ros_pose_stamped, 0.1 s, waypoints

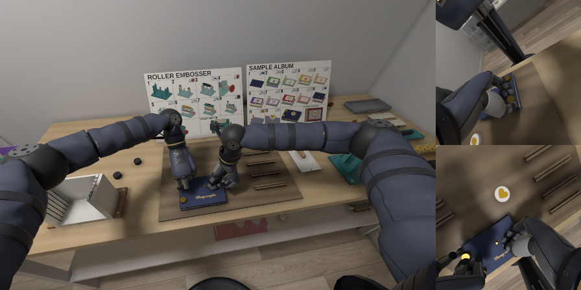R 445 -48 48, -23 68 -70, 22 -66 -72, 0, tips 16 43 124, 24 52 125, 5 46 122, -10 41 60, -21 40 55. L 474 52 48, 1 0 -100, 98 19 1, 19, tips 18 -29 124, 23 -61 124, 6 -65 125, -10 -43 56, -22 -41 51. Base. Head -10 46. Camera 129 -14 574, 69 -12 -72, -17 -98 0
right_pose: {position: {x: 0.4448, y: -0.0477, z: 0.0478}, orientation: {x: -0.909, y: -0.150, z: 0.064, w: 0.383}}
right_gripper: {position: 0.0000}
right_thumb: {thumb_x: 0.0165, thumb_y: 0.0426, thumb_z: 0.1242}
right_index: {index_x: 0.0239, index_y: 0.0519, index_z: 0.1250}
right_middle: {middle_x: 0.0052, middle_y: 0.0463, middle_z: 0.1220}
right_ring: {ring_x: -0.0099, ring_y: 0.0413, ring_z: 0.0604}
right_little: {little_x: -0.0215, little_y: 0.0403, little_z: 0.0548}
left_pose: {position: {x: 0.4744, y: 0.0525, z: 0.0477}, orientation: {x: 0.637, y: 0.771, z: 0.004, w: 0.002}}
left_gripper: {position: 0.0191}
left_thumb: {thumb_x: 0.0184, thumb_y: -0.0290, thumb_z: 0.1239}
left_index: {index_x: 0.0232, index_y: -0.0610, index_z: 0.1243}
left_middle: {middle_x: 0.0057, middle_y: -0.0652, middle_z: 0.1250}
left_ring: {ring_x: -0.0099, ring_y: -0.0429, ring_z: 0.0556}
left_little: {little_x: -0.0217, little_y: -0.0413, little_z: 0.0509}
base: {forward: 0.0000, left: 0.0000, turn_left: 0.000}
head: {pan: -0.175, tilt: 0.799}

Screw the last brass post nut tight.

right_pose: {position: {x: 0.4441, y: -0.0477, z: 0.0461}, orientation: {x: -0.909, y: -0.143, z: 0.063, w: 0.386}}
right_thumb: {thumb_x: 0.0163, thumb_y: 0.0468, thumb_z: 0.1226}
right_index: {index_x: 0.0234, index_y: 0.0501, index_z: 0.1243}
right_middle: {middle_x: 0.0060, middle_y: 0.0514, middle_z: 0.1251}
right_ring: {ring_x: -0.0101, ring_y: 0.0406, ring_z: 0.0608}
right_little: {little_x: -0.0210, little_y: 0.0403, little_z: 0.0544}
left_pose: {position: {x: 0.4750, y: 0.0528, z: 0.0476}, orientation: {x: 0.529, y: 0.849, z: -0.001, w: 0.000}}
left_thumb: {thumb_x: 0.0182, thumb_y: -0.0288, thumb_z: 0.1239}
left_index: {index_x: 0.0231, index_y: -0.0601, index_z: 0.1245}
left_middle: {middle_x: 0.0057, middle_y: -0.0650, middle_z: 0.1250}
left_ring: {ring_x: -0.0100, ring_y: -0.0431, ring_z: 0.0552}
left_little: {little_x: -0.0213, little_y: -0.0413, little_z: 0.0510}
